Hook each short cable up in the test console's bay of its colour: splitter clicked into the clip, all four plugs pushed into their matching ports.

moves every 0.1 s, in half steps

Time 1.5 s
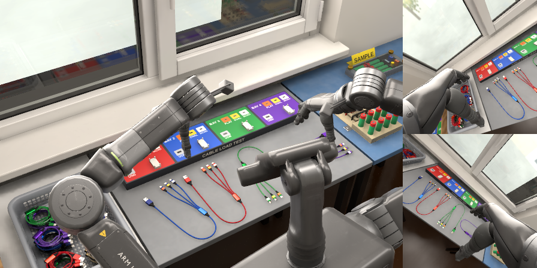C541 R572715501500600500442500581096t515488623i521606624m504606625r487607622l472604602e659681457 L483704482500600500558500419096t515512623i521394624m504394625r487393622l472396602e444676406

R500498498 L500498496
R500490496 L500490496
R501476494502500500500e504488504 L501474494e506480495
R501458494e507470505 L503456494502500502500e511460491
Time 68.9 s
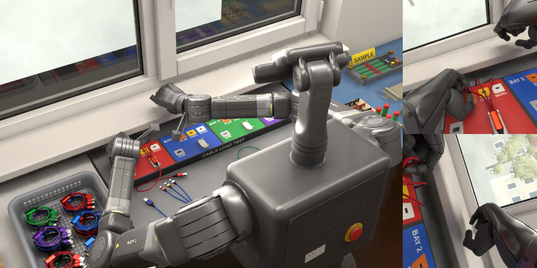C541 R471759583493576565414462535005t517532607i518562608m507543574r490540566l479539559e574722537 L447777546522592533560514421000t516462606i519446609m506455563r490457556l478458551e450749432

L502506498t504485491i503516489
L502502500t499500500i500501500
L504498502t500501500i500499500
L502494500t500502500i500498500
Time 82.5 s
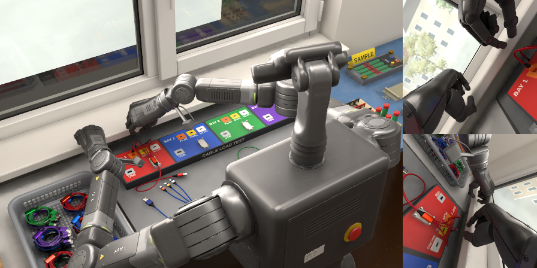C541 R451760554470589534412487455003t515534624i516559625m506543575r490540566l479539559e562714536 L415762540450573546510558419005t517468606i518438608m506456574r490460566l479461560e441745419

R500506500
R500506500
R500504500
hold
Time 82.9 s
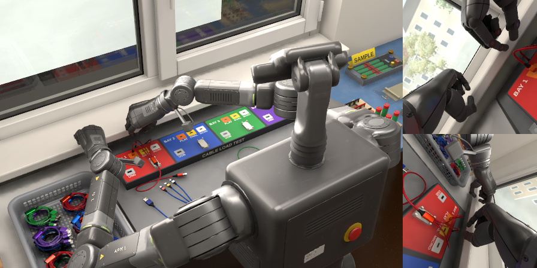C541 R451762554469589534412487455003t515534624i516559625m506543575r490540566l479539559e562714535 L415762540450573546510558419005t517468606i518438608m506456574r490460566l479461560e441745419

hold
R502498500
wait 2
R498516502
R494536505
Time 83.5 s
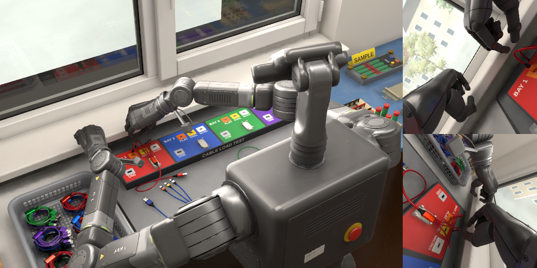C541 R450765554470589534412487455003t515534624i516559625m506543575r490540566l479539559e561715534 L415762540450573546510558419005t517468606i518438608m506456574r490460566l479461560e441745419

R494542505
R494536503
R498530504e485510487
R498522502
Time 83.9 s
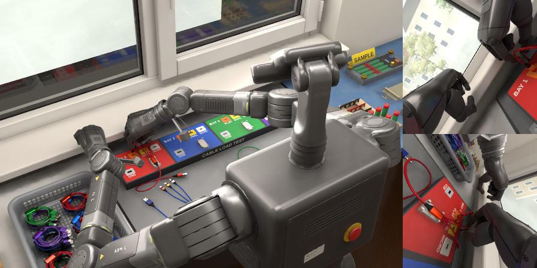C541 R449772555470589534412487455003t515534624i516559625m506543575r490540566l479539559e557719531 L415762540450573546510558419005t517468606i518438608m506456574r490460566l479461560e441745419

R500510502
hold
hold
R504498498t500502500i500498500
Rt500505500i500496500
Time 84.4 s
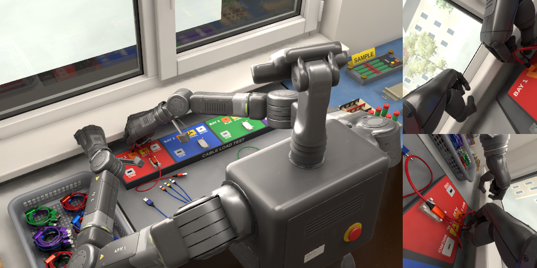C541 R449774556469589534412487455002t515534624i516559625m506543575r490540566l479539559e557720530 L415762540450573546510558419005t517468606i518438608m506456574r490460566l479461560e441745419

Ri500496500
R504496498t500504500i501495500
Rt500504500i501495500
Rt500504500i501495500
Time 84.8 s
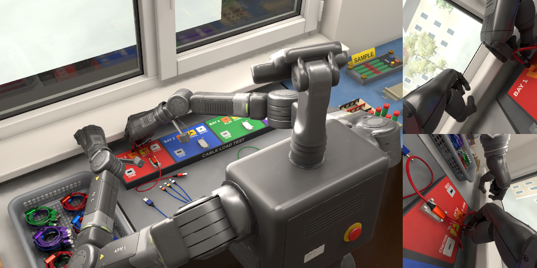C541 R449774555469589534412487455000t515539625i517554626m506543575r490540566l479539559e557720531 L415762540450573546510558419005t517468606i518438608m506456574r490460566l479461560e441745419

Rt500505500i501495499
Rt500507499i501494498
Ri500496499
Rt500505498i501493498m500500499
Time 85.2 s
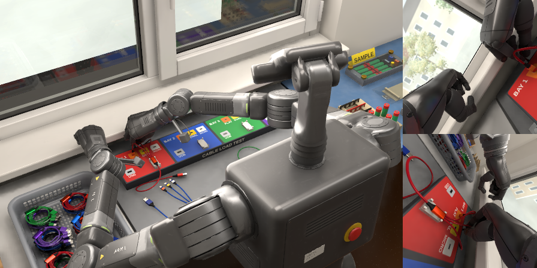C541 R449773555469589534412487455000t515540625i516555626m506543575r490540566l479539559e557720531 L415762540450573546510558419005t517468606i518438608m506456574r490460566l479461560e441745419

Rt500507497i501490497m500500497r500500497l500500498
Rt501508497
Rm500500497r500500497l500500497
Rm500500497r500500497
R502488500500502500500m500500497r500500497l501501498
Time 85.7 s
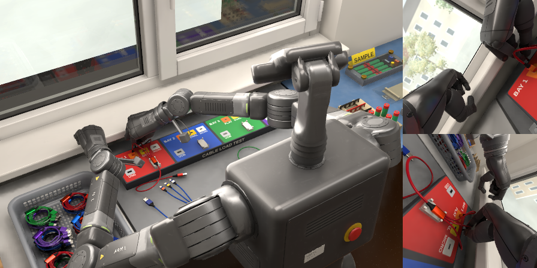C541 R449774555469589534412487455000t515539625i516553626m506543571r490540563l479539556e557720531 L415762540450573546510558419005t517468606i518438608m506456574r490460566l479461560e441745419

R504478498m500500497l501501498
R504470498500504500500m500500497r500501498l500501498
R506468497498506500500
R506466497496506498500m500501498l500500499
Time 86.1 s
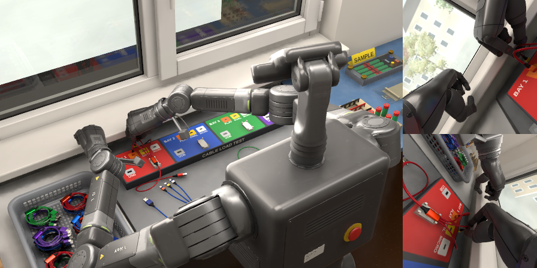C541 R449769555471589534410487458000t515539625i516553626m506543567r490541560l478541554e559717533 L415762540450573546510558419005t517468606i518438608m506456574r490460566l479461560e441745419

R508468495494508497500r500501499
R511474493487510493500
R515482493481512490500
R515488491477512488500
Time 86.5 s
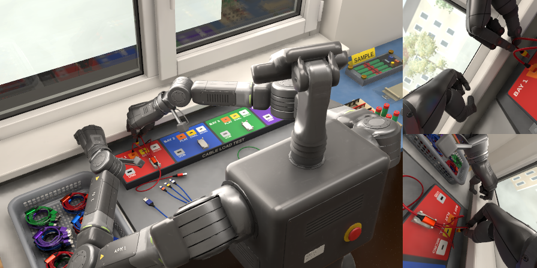C541 R451764554477593528407488465000t515539625i516553626m506544566r490541559l478540554e559713534 L415762540450573546510558419005t517468606i518438608m506456574r490460566l479461560e441745419

R513492491479510488500
R510494495485506491500
R508496497
hold
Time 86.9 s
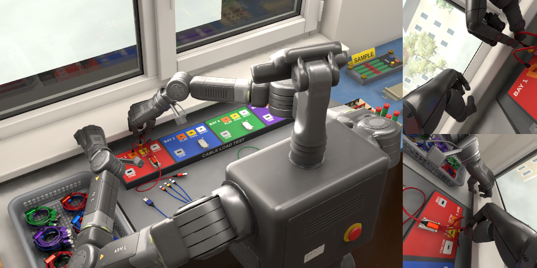C541 R453764552484597519405490471000t515539625i516553626m506544566r490541559l478540554e558712534 L415762540450573546510558419005t517468606i518438608m506456574r490460566l479461560e441745419

hold
R502498500
hold
hold
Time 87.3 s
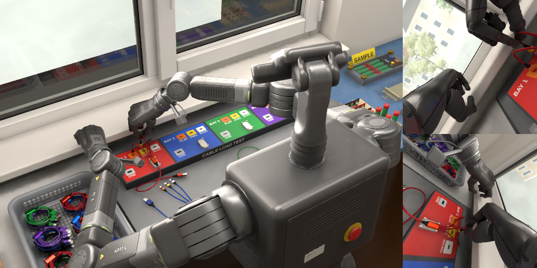C541 R453764552484597519405490471000t515539625i516553626m506544566r490541559l478540554e558712534 L415762540450573546510558419005t517468606i518438608m506456574r490460566l479461560e441745419

R505500493506500499500
R509502489512500499500
R513504489514500497500e511488509
R513504489512500497500e509488507
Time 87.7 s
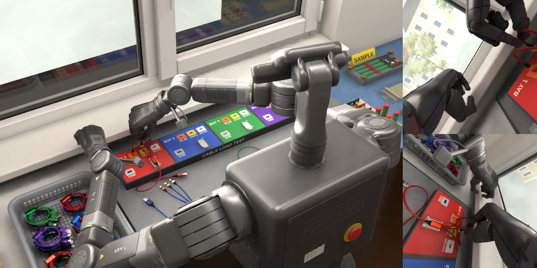C541 R454764551485596525405493471000t515539625i516553626m506544566r490541559l478540554e560711535 L415762540450573546510558419005t517468606i518438608m506456574r490460566l479461560e441745419

Re504492504
hold
hold
hold
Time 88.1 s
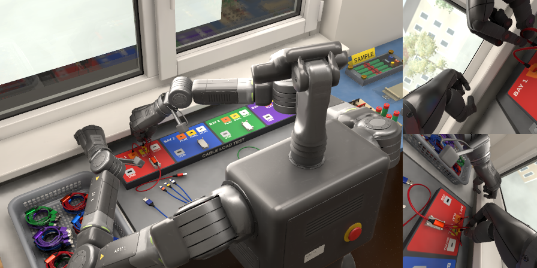C541 R455765550486595528405495470000t515539625i516553626m506544566r490541559l478540554e560710536 L415762540450573546510558419005t517468606i518438608m506456574r490460566l479461560e441745419

R504500500
R504502500
R504502500
R502502500
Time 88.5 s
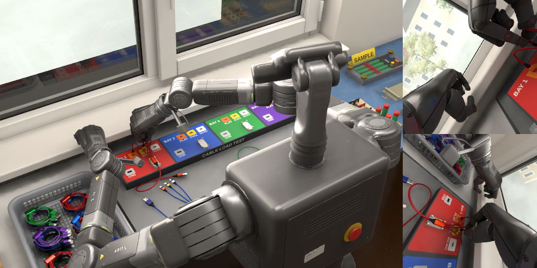C541 R455766550486595528405495470000t515539625i516553626m506544566r490541559l478540554e561710536 L415762540450573546510558419005t517468606i518438608m506456574r490460566l479461560e441745419

R502502500
R502502498
R504502500
R504504500
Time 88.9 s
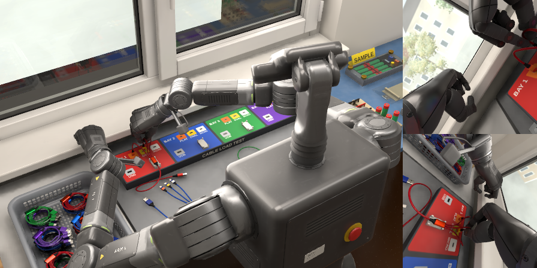C541 R455766550486595528405495470000t515539625i516553626m506544566r490541559l478540554e560711536 L415762540450573546510558419005t517468606i518438608m506456574r490460566l479461560e441745419

hold
hold
hold
R502502500
hold
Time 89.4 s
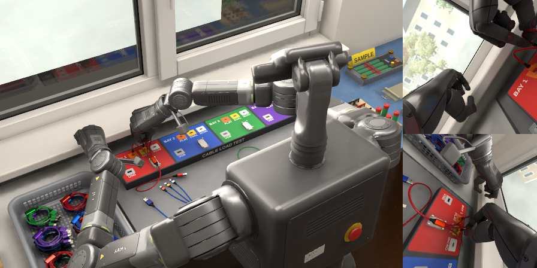C541 R455766550486595528405495470000t515539625i516553626m506544566r490541559l478540554e560711536 L415762540450573546510558419005t517468606i518438608m506456574r490460566l479461560e441745419

R502502500
R502502498
R504502498
R506502497
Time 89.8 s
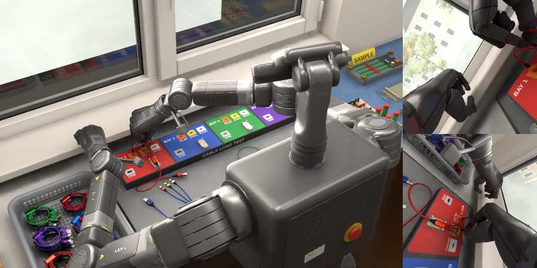C541 R455766550486595528405494470000t515539625i516553626m506544566r490541559l478540554e560711535 L415762540450573546510558419005t517468606i518438608m506456574r490460566l479461560e441745419

hold
R504504502
hold
hold
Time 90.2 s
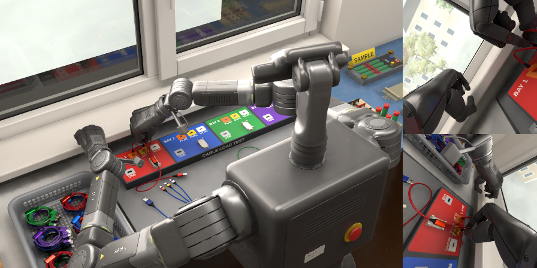C541 R455766550486595528405494470000t515539625i516553626m506544566r490541559l478540554e560711535 L415762540450573546510558419005t517468606i518438608m506456574r490460566l479461560e441745419

hold
R502500500t500508498
R500500498i501493498m500500501
Rt500507498i501494498m500500502r500500501l501500501
Rr500500502
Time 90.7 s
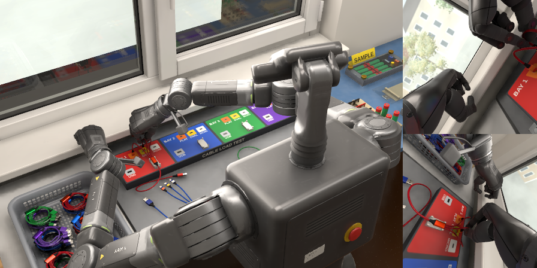C541 R455766550486595528405495470000t515538625i516552626m506544567r490541560l479540554e560711535 L415762540450573546510558419005t517468606i518438608m506456574r490460566l479461560e441745419

R504502500t500506498m500499502l500499502
R504504500t500507498m500499502r500500502
R504508500i501496499
R504508500l501500501
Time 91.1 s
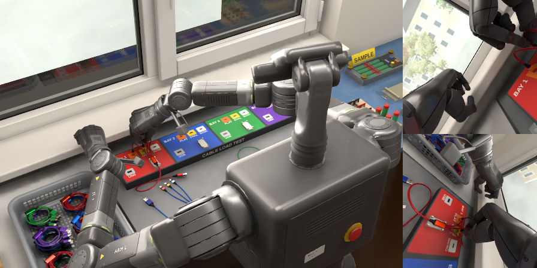C541 R455767550486595528405494470000t515538625i517552626m506543569r490541562l478539556e560711535 L415762540450573546510558419005t517468606i518438608m506456574r490460566l479461560e441745419

R504510500m500500501
R504510500
R504510500r500499501
hold
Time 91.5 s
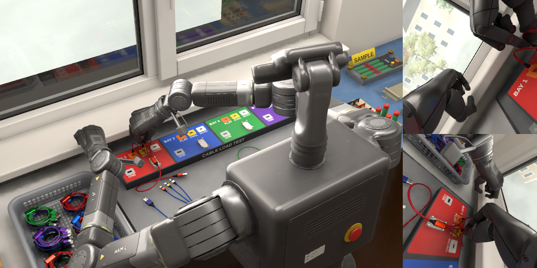C541 R455767550486595528405494470000t515538625i517553626m506543570r490541563l479540556e560711535 L415762540450573546510558419005t517468606i518438608m506456574r490460566l479461560e441745419

Rm500500501
hold
Rl500500501
Rt500511497i501490497
R508508501t501518494i503483494m500500498r500501498l500500499
R508510503t502526490i504476489m500500497r500500497l500500498
R508512503m500500497
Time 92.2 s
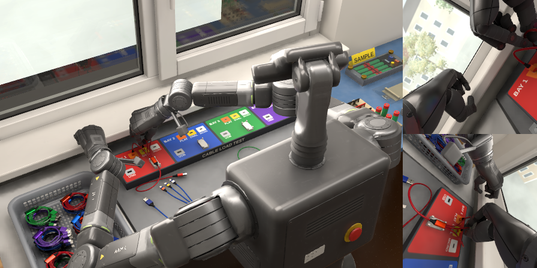C541 R455767550485595528405494470000t518539625i521552626m506543569r490541562l479540556e560711535 L415762540450573546510558419005t517468606i518438608m506456574r490460566l479461560e441745419

Rm500500497r500500497l501501498
R506514499i502476489m500500497l501501498
Rm500500497r500501497l501501498
R506514499m500500497l500500498
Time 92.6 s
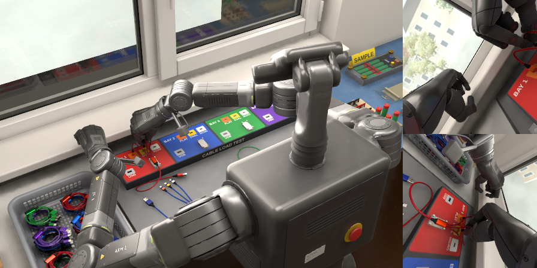C541 R455767550486595528405494470000t515540625i517553626m506543566r490541559l479541553e560712535 L415762540450573546510558419005t517468606i518438608m506456574r490460566l479461560e441745419

R506514499m500501498l500500498
Rm500501498r499501498l500501498
Rm500501499l500501499
Rm500501499r499501499
Rr500501499
hold
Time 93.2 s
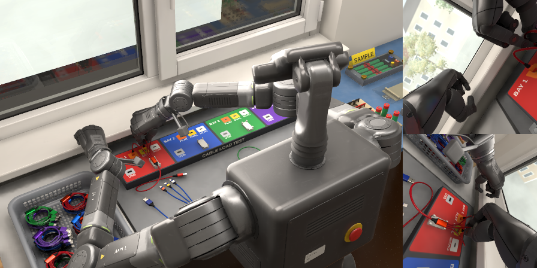C541 R455768550485595528405494470000t515540625i517553626m506545563r490542556l478542551e560712535 L415762540450573546510558419005t517468606i518438608m506456574r490460566l479461560e441745419

R504514502
R504516502
R506518499
R506518499
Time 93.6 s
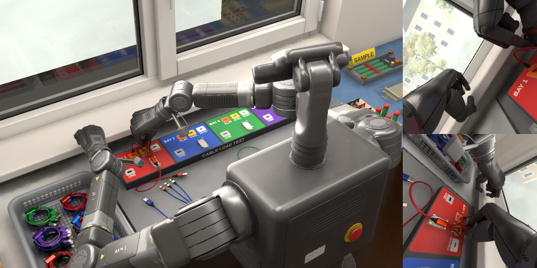C541 R455768550485595528405494470000t515540625i517553626m506545563r490543556l478542551e560712535 L415762540450573546510558419005t517468606i518438608m506456574r490460566l479461560e441745419

R506518499
R506518499
R506518499
R506518501
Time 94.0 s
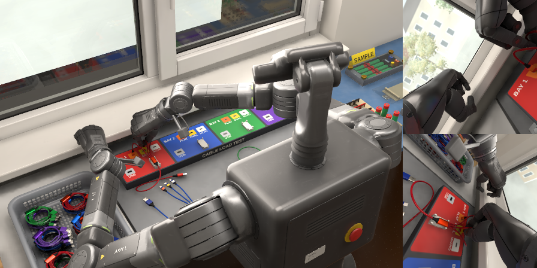C541 R455769550485595528405494470000t515540625i517553626m506545563r490543556l478542551e560713535 L415762540450573546510558419005t517468606i518438608m506456574r490460566l479461560e441745419

R506518501
hold
Rt502521492i503479492
Rt501515495i502485495m500500501r500500501
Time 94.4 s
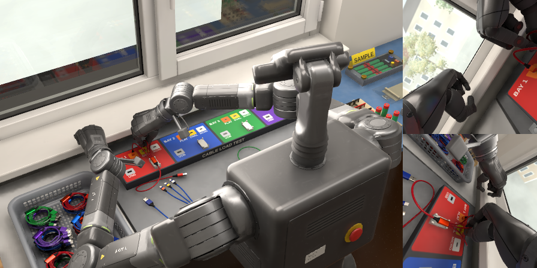C541 R456770550485595528405494470000t515539625i517553626m506545563r490543556l478542551e560713535 L415762540450573546510558419005t517468606i518438608m506456574r490460566l479461560e441745419

Rt501511497i501490497m500499503r500499503l500499502
R504512500t501509497i501492497m500499504r500500503
R504508500t501501498i500500499m500499505r500500503l501498503
R506504499t501495499i499508500m500500506r500499503l501499505
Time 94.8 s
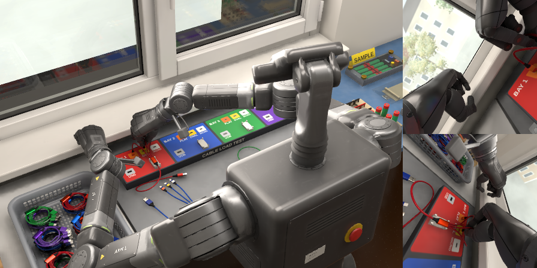C541 R455769550485595528405494470000t514539625i517550625m506544567r490542559l478540553e560713535 L415762540450573546510558419005t517468606i518438608m506456574r490460566l479461560e441745419

R506502499t501493499i498512500m500500506r500498507l500499503
R504502500t502493500i499512499m500500506l500500502
R500500500502500500500t503491501m500500502l500500502
Rt503491502i500503501m500500502
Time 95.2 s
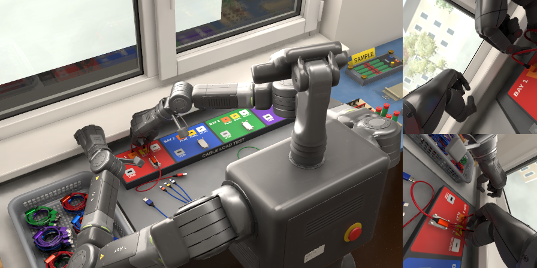C541 R455769550486595528405495470002t514536623i516561624m506544574r490540565l478539557e560713535 L415762540450573546510558419005t517468606i518438608m506456574r490460566l479461560e441745419

Rt502492502
Rt502492502i500499501l500500502
Rt500498501
Rt499502500
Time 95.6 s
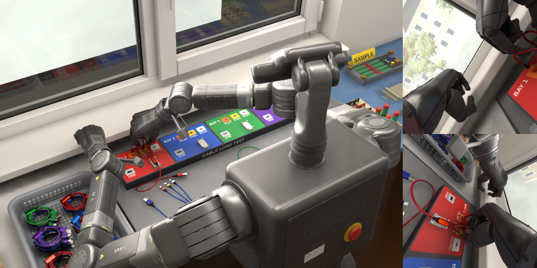C541 R455770550486595528405495470010t516528625i516562626m506544575r490540566l478539559e560713535 L415762540450573546510558419005t517468606i518438608m506456574r490460566l479461560e441745419

Rt499504500
hold
R502494500
R504472500
